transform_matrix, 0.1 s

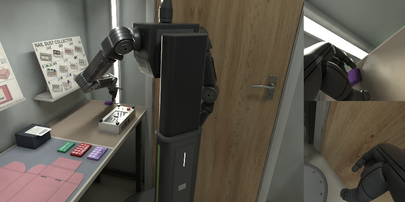R 124 -213 525, -13 22 -97, 89 -41 -22, 22, tips 12 15 104, 13 64 105, 5 37 62, -9 34 55, -18 33 49. L 554 90 834, 14 8 -99, -82 57 -7, 30, tips 13 -10 104, 13 -68 106, 6 -37 62, -8 -34 55, -18 -33 50. Base. Camera -882 588 1400, 81 -46 -36, -48 -88 2
right matrix: 0.440 0.888 -0.134 0.124 0.887 -0.406 0.222 -0.213 0.142 -0.216 -0.966 0.525; gripper: 0.022; thumb: 0.012 0.015 0.104; index: 0.013 0.064 0.105; middle: 0.005 0.037 0.062; ring: -0.009 0.034 0.055; little: -0.018 0.033 0.049
left matrix: -0.561 -0.816 0.140 0.554 -0.815 0.574 0.079 0.090 -0.144 -0.070 -0.987 0.834; gripper: 0.030; thumb: 0.013 -0.010 0.104; index: 0.013 -0.068 0.106; middle: 0.006 -0.037 0.062; ring: -0.008 -0.034 0.055; little: -0.018 -0.033 0.050
base: 0.000 0.000 0.000

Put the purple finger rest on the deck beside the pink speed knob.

right matrix: 0.441 0.888 -0.133 0.124 0.886 -0.407 0.223 -0.212 0.143 -0.216 -0.966 0.525; index: 0.012 0.064 0.105; middle: 0.005 0.036 0.062; little: -0.018 0.034 0.049
left matrix: -0.653 -0.733 0.190 0.611 -0.734 0.674 0.081 0.095 -0.187 -0.087 -0.978 0.819; index: 0.013 -0.069 0.106
